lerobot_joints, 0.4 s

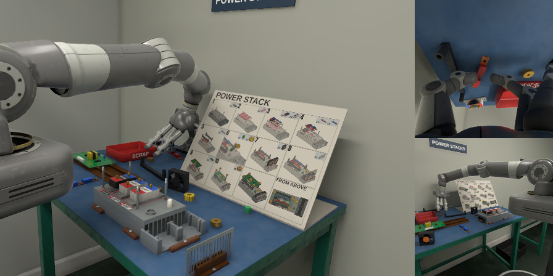R joints 7 81 52 37 -62 84 -173, 817 169 29, 0 27 -96, -97 24 7, 24, tips 0 -25 158, 30 125 157, 0 23 160, -30 124 157. Torso joints 747. Base. Camera -209 -564 391, 84 49 -24, 52 -85 6
{"j1.pos": 7.5, "j2.pos": 81.1, "j3.pos": 51.9, "j4.pos": 36.9, "j5.pos": -62.0, "j6.pos": 84.1, "j7.pos": -172.6, "grip.pos": 16, "thumb_x.pos": 0.0, "thumb_y.pos": -24.7, "thumb_z.pos": 158.1, "index_x.pos": 30.3, "index_y.pos": 125.0, "index_z.pos": 156.5, "middle_x.pos": 0.0, "middle_y.pos": 22.6, "middle_z.pos": 160.3, "ring_x.pos": -30.3, "ring_y.pos": 124.3, "ring_z.pos": 157.4, "t1.pos": 746.9, "forward.pos": 0.0, "left.pos": 0.0, "turn_left.pos": 0.0}

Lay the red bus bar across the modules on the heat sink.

{"j1.pos": 7.2, "j2.pos": 82.1, "j3.pos": 51.6, "j4.pos": 36.3, "j5.pos": -61.8, "j6.pos": 83.4, "j7.pos": -172.7, "grip.pos": 16, "thumb_x.pos": 0.0, "thumb_y.pos": -24.1, "thumb_z.pos": 157.3, "index_x.pos": 30.3, "index_y.pos": 125.1, "index_z.pos": 156.4, "middle_x.pos": 0.0, "middle_y.pos": 22.9, "middle_z.pos": 160.4, "ring_x.pos": -30.3, "ring_y.pos": 124.2, "ring_z.pos": 156.5, "t1.pos": 746.9, "forward.pos": -0.3, "left.pos": 0.0, "turn_left.pos": 0.0}
